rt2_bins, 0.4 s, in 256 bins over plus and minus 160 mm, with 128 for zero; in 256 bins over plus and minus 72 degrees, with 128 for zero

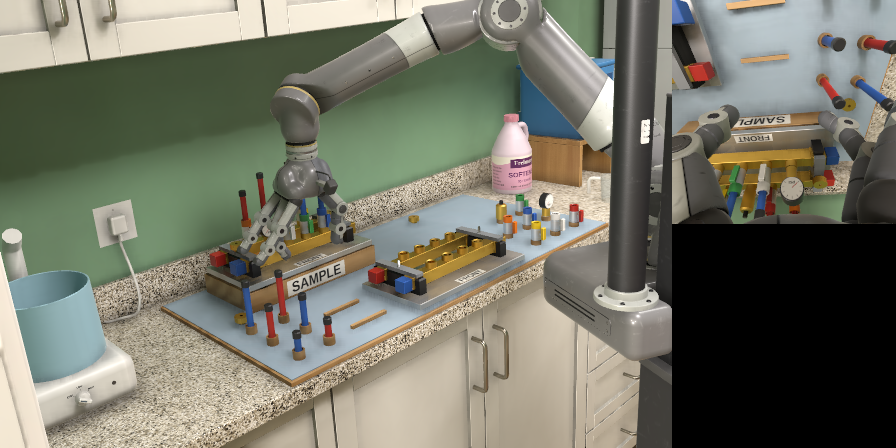R 407 530 1037, 7 2 -100, -29 96 0, 93, tips 0 -65 176, 30 121 160, 0 51 178, -30 125 157. Camera -887 789 1502, 92 -23 -31, -27 -96 -9

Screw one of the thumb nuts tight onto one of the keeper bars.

0 129 201 125 129 125 121 152 128 137 129 128 128 128 128 117 128 128 128 128
